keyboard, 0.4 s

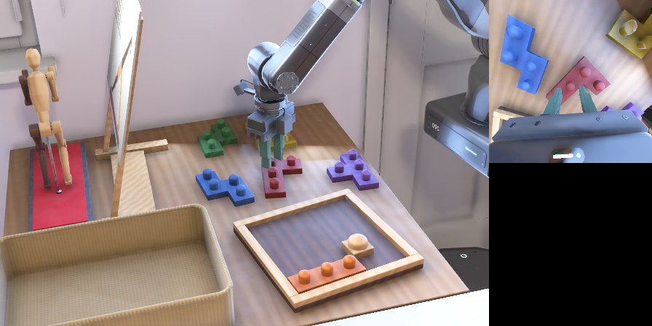R 25 804 1361, 0 100 0, 63 0 78, 34. Camera 863, -2 51 86, 100 5 0

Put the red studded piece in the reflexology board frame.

> f24 s2
